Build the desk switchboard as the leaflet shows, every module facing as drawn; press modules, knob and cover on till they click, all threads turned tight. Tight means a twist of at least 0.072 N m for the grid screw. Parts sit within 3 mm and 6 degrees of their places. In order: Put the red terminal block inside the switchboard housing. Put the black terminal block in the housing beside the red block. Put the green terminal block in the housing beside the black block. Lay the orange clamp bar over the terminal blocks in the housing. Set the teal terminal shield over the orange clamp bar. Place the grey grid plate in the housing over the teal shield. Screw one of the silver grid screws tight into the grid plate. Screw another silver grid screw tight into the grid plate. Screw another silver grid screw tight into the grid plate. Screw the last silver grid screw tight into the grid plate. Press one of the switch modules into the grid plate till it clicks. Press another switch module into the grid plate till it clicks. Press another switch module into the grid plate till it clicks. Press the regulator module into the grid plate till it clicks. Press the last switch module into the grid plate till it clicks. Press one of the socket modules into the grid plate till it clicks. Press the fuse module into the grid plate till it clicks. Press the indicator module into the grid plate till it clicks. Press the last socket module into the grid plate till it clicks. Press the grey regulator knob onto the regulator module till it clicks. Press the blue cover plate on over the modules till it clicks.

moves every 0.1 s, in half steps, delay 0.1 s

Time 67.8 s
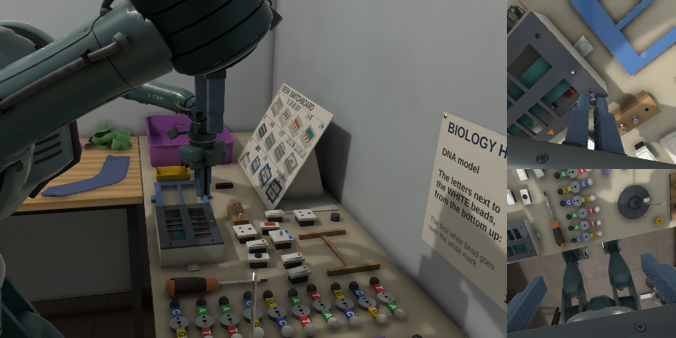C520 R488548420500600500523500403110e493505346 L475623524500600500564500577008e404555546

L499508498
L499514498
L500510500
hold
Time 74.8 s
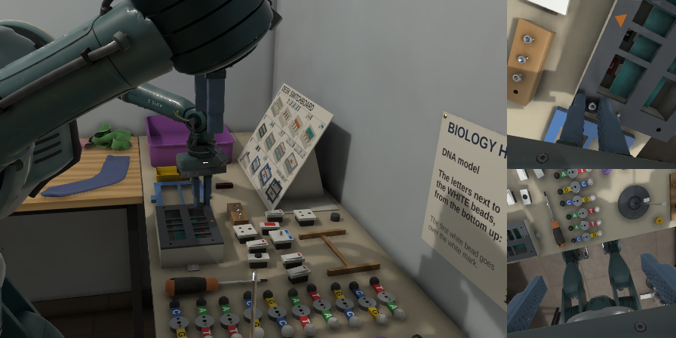C520 R488548420500600500523500403110e493505346 L474629524500600501415500447015e405555546

L500500500500382500500e502498499
L500500500500384500500
L500500500500384500500
L500500500501382502500
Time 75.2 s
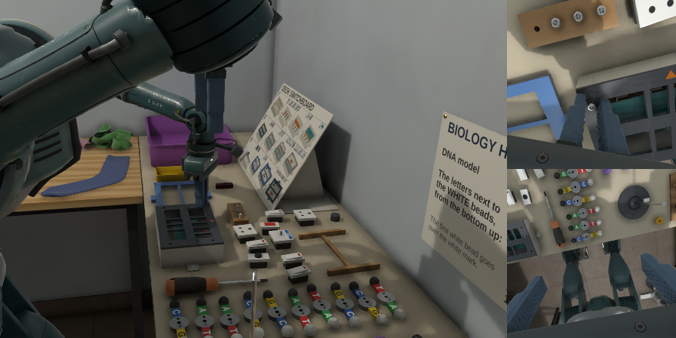C520 R488548420500600500523500403110e493504346 L474629524500600500488500401015e405555546

L500500500500382500500
L500500500500382500500
L500500500498382501500
L502500499498382501500e504496501
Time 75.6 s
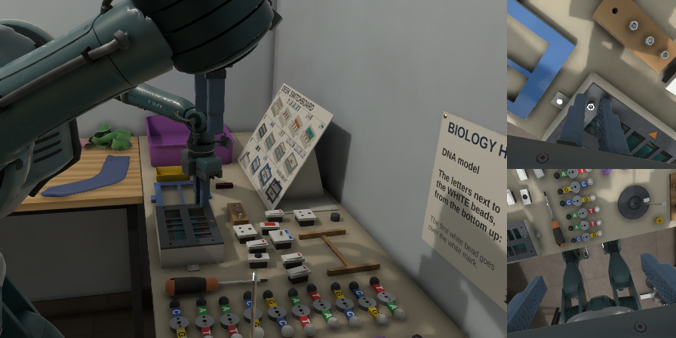C520 R488548420500600500523500403110e493505346 L474629524500600500571500429015e404556545

L500500500501384502500
L500498500501384502500
L499500498500382500500
L500500500500382500500
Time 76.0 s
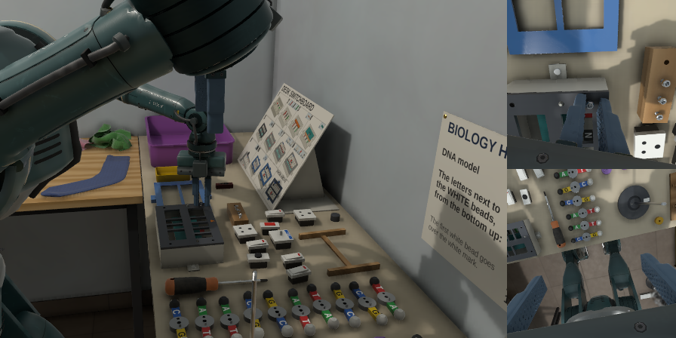C520 R488548420500600500523500403110e493505346 L474629524500600500599500510015e405556545

L500500500498382501500
L500500500498390501500
L500500500500432500500
hold
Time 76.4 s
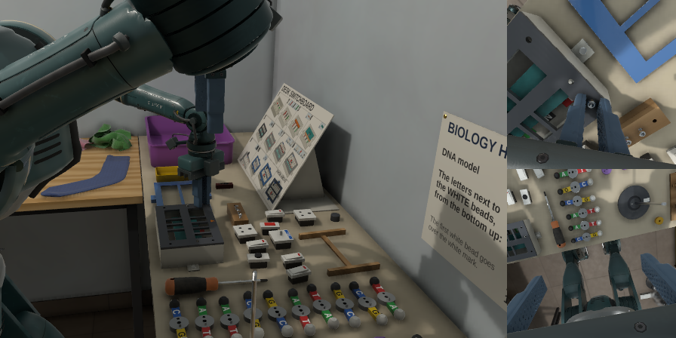C520 R488548420500600500523500403110e493505346 L474629524500600499560500580015e404557545

L500500500500498500500
hold
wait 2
L500500500500500500485
hold
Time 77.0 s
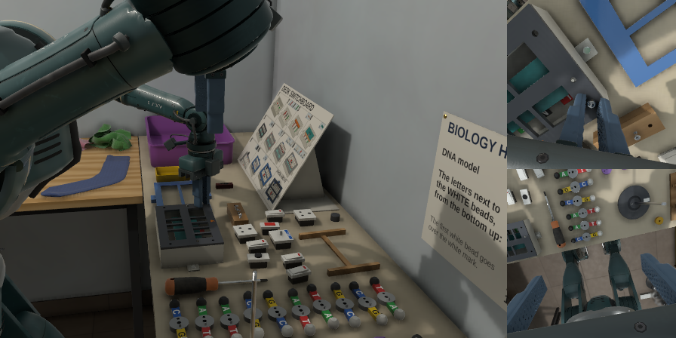C520 R488548420500600500523500403110e493505346 L474629524500600500557500582014e404557545

hold
hold
L501500502500526500500
L501500502500574500500
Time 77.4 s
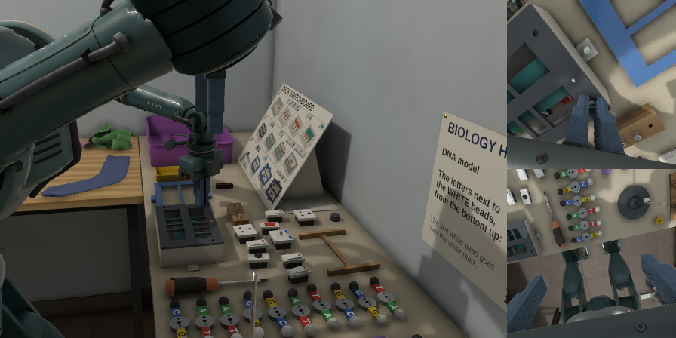C520 R488548420500600500523500403110e493505346 L474629524500600500559500581008e404557545

L501500502502606499500
L501500502502616499500
L501500502501618498500e502490501
L503500503501618498500
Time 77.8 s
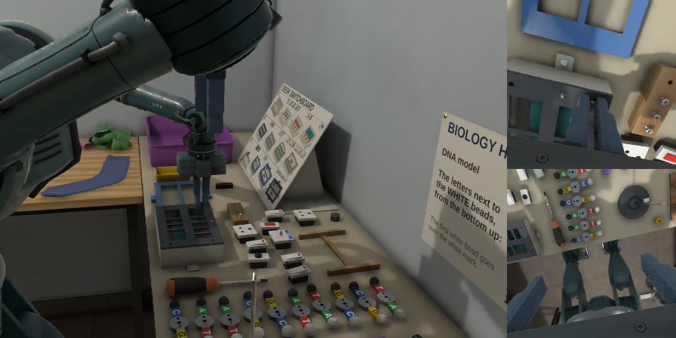C520 R488548420500600500523500403110e493505346 L474629524499600499599501516008e404557545

L503500503501618498500
L503500503501618498500
L505500503501618498500
L505500503501620498500
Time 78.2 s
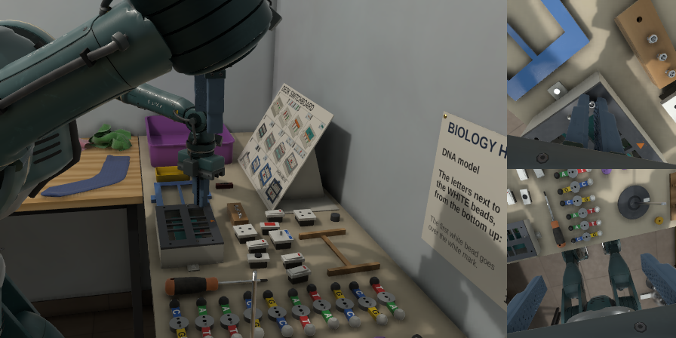C520 R488548420500600500523500403110e493505346 L473629524499600500574501433008e404556545

L505500503501620498500
L504500501499618498500
L506500500499618498500
L506500500499618498500e502492501
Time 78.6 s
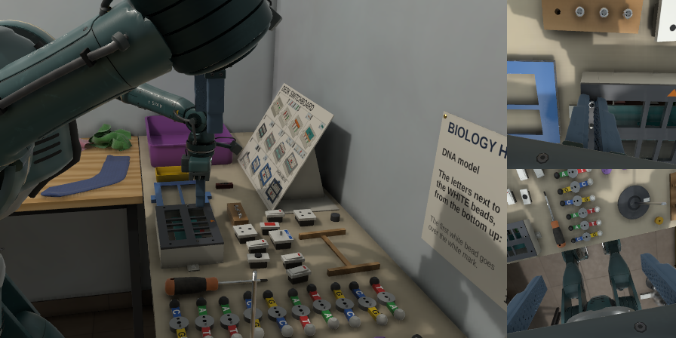C520 R488548420500600500523500403110e493505346 L473629524499600500493500400008e405556545

L506500498499618496500
L506500498499618496500
L506500498499620498500
L505500496499620498500
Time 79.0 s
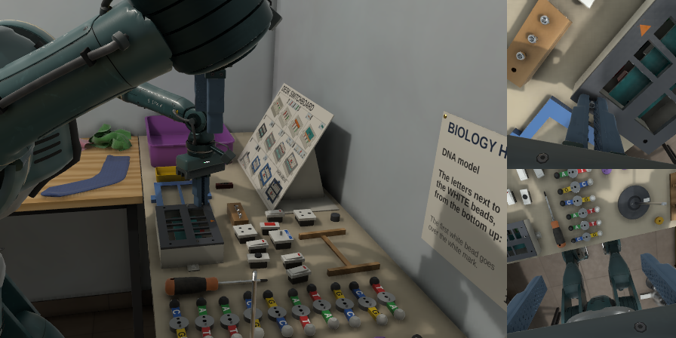C520 R488548420500600500523500403110e493505346 L473629525499600501418500443008e405555546

L505500496499618498500
L503500497499618498500
L503500497499618498500
L503500497499618498500e502492501
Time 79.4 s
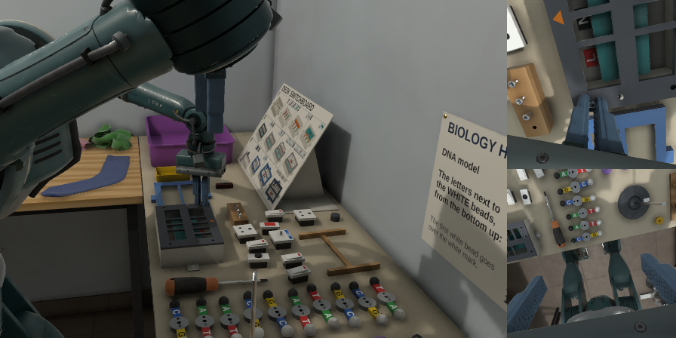C520 R488548420500600500523500403110e493505346 L474629525500600501404500529008e405555546

L501500498500618500500
L501500498500618500500
L501500498500618500500
L499500498500618500500
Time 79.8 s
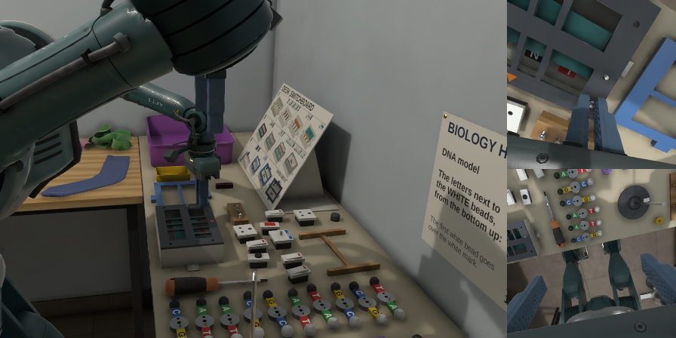C520 R488548420500600500523500403110e493505346 L474629524500600500463500593008e405553546

L499500498500592500500
L500500500500544500500
L500500500
hold
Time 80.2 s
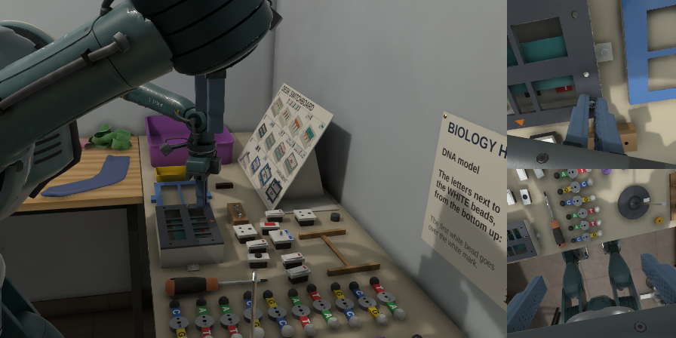C520 R488548420500600500523500403110e493505346 L474629524500600500515500599008e405553546

hold
L500500500500500500510
L500500500500500500507
hold
hold
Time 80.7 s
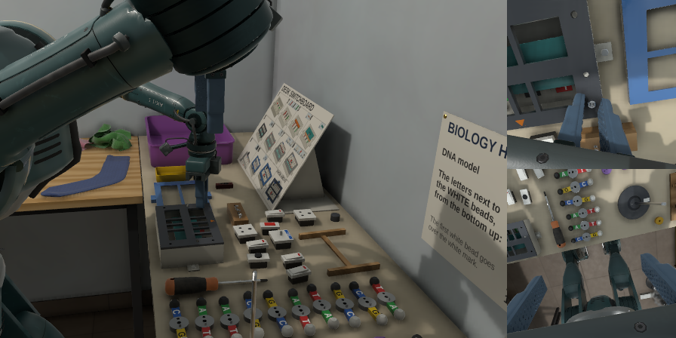C520 R488548420500600500523500403110e493505346 L474629524500600500515500599015e405553546

L500500500500472500500
L500500500500426500500
L500500500498394501500
L500500500498384501500e500498500
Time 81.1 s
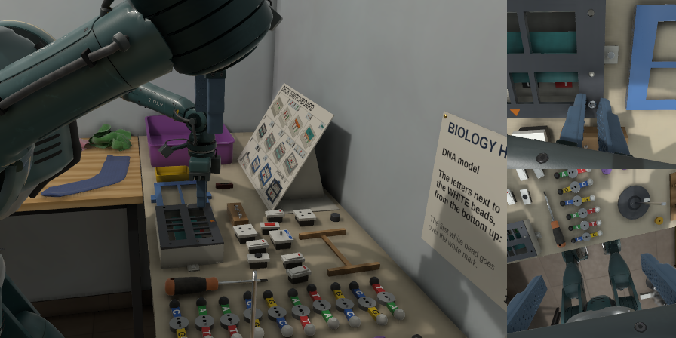C520 R488548420500600500523500403110e493505346 L474629524500600500488500599015e405554546

L500500500500382500500
L500500500500382500500
L500500500500382500500
L500500500501382502500
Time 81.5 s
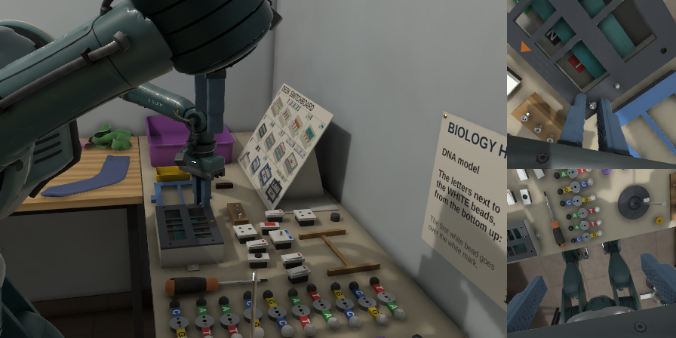C520 R488548420500600500523500403110e493505346 L474629524500600500415500553015e405554546

L500500500498382501500
L500500500498382501500
L500500500500384500500e498498501
L500500500500384500500
